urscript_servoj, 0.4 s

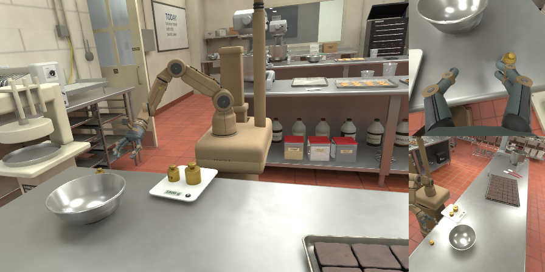R joints 70 43 105 75 55 -63, 350 -320 86, 81 -10 -58, -13 -99 -1, 61, tips 0 -38 122, 10 38 123, -10 37 123. Torso joints 491. Camera 1150 284 464, -89 -31 -33, -30 95 -8
servoj([1.2283, 0.7494, 1.8259, 1.3147, 0.9579, -1.0971])
rq_move(107)
set_thumb([0.000, -0.038, 0.122])
set_index([0.010, 0.038, 0.123])
set_middle([-0.010, 0.037, 0.123])
set_torso([0.491])

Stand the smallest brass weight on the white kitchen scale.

servoj([1.2090, 0.8576, 1.6764, 1.5786, 0.7678, -1.0130])
rq_move(105)
set_thumb([0.000, -0.039, 0.122])
